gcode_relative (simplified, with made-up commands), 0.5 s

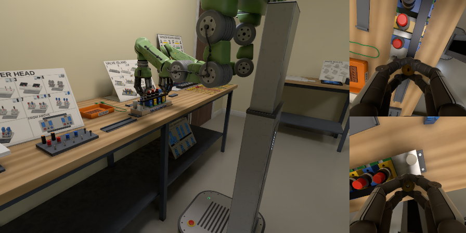R 515 -101 104, 0 1 -100, -25 -97 -1, 0, tips 20 -2 145, 18 6 147, -18 3 145, -18 -3 146. L 518 115 126, 0 0 -100, -97 -24 0, 0, tips 20 2 145, 18 -3 146, -18 -3 146, -18 6 146. Base. Camera -239 965 397, 50 -80 -34, -84 -55 4

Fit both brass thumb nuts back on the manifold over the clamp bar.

T1 G91 G1 X-0.6 Y0.3 Z-0.3 A-0.3 B0.3 C-61.6 S0.0
T2 G91 G1 X-0.1 Y0.1 Z-1.0 A0.0 B0.0 C0.0 S0.4
